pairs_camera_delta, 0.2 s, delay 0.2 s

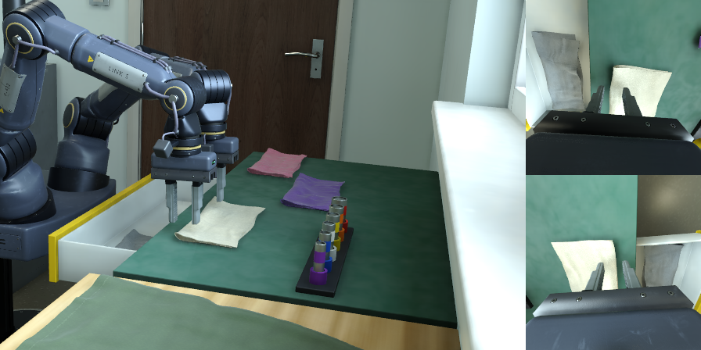R -146 76 1250, -2 97 23, -98 -7 21, 33. L -110 41 1400, -2 97 24, 97 7 -21, 33. Base. Camera 1206, 6 -97 -25

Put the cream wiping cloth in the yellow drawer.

R: position x=-1 y=+18 z=+5 | L: position x=+0 y=+16 z=+4 rotation rx=+0.6 ry=-0.6 rz=+0.4 | base forward=+0 left=+0 turn_left=+0.0
